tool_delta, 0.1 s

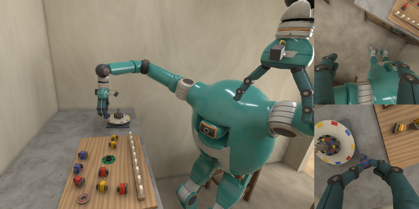R -271 367 813, 1 100 -1, -5 -1 -100, 16, tips 0 -15 146, 12 13 148, -12 23 146. L 279 106 353, 0 100 0, -60 0 80, 126, tips 0 75 145, 12 -74 147, -12 -74 147. Base. Camera 1286, 3 34 94, 100 -8 0

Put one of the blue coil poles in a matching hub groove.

R498437500501500523485t500510496i500486494m500500500 L500500500 B500500500
